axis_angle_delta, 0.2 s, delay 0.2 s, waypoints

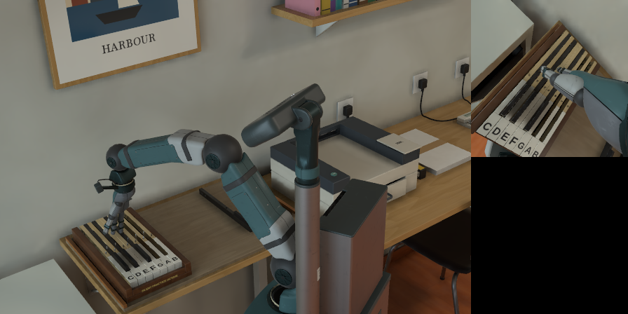R 575 20 120, -53 29 -80, 70 -38 -60, 49, tips 69 87 86, 34 145 94, 6 157 97. Base. Camera -566 1290 1233, 46 -76 -47, -87 -49 -5

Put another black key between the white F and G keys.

position: -0.3 0.1 -0.8; rotation: 0.86 0.50 -0.05 0.1; gripper: 4.9; thumb: 0.0 0.0 0.0; index: 0.0 0.1 -0.1; middle: 0.0 0.0 0.0
base: 0.0 0.0 0.0
